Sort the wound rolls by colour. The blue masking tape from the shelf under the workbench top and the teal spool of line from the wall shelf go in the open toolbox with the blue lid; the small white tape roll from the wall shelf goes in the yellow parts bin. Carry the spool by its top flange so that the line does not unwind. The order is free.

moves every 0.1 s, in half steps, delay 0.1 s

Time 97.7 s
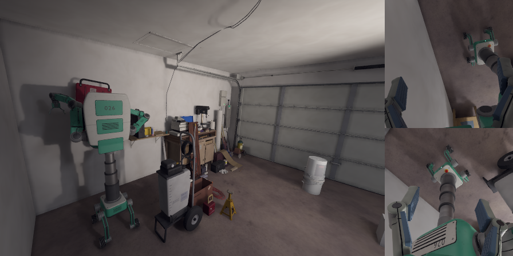C512 R251599759499599490599500488082e324577794 L099562674500600500571500570116e176531648

B502487500
B504479500
B505472500
B506465500
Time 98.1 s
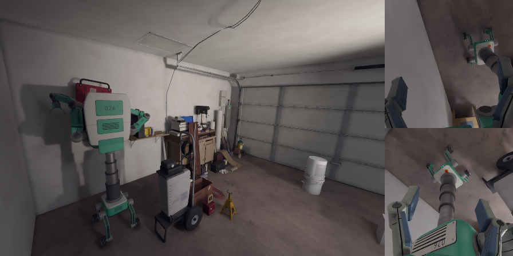C512 R252598762499600490599499488082e327577797 L099563676501600500571499570116e179531652

B506459499
B507454499
B508448500
B509443500
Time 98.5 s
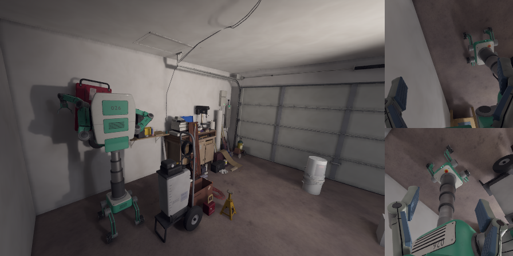C512 R263599776499599490599500487082e338578811 L111562691500600500571500570116e189531666

B510439500
B511435499
B511431499
B511428499
